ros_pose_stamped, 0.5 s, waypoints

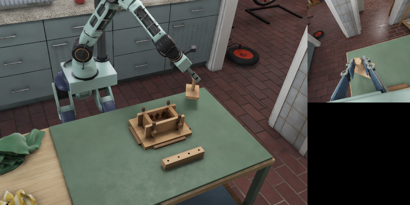R 440 446 177, 1 66 -75, 100 -1 0, 28. Base. Camera 1457 -332 1017, -68 37 -63, 44 90 6
pose: {position: {x: 0.4401, y: 0.4459, z: 0.1768}, orientation: {x: -0.666, y: -0.658, z: -0.249, w: 0.246}}
gripper: {position: 0.0282}
base: {forward: 0.0000, left: 0.0000, turn_left: 0.000}

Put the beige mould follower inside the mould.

pose: {position: {x: 0.4723, y: 0.3872, z: 0.2619}, orientation: {x: -0.782, y: -0.526, z: -0.279, w: 0.186}}
gripper: {position: 0.0185}
base: {forward: 0.0000, left: 0.0001, turn_left: 0.000}
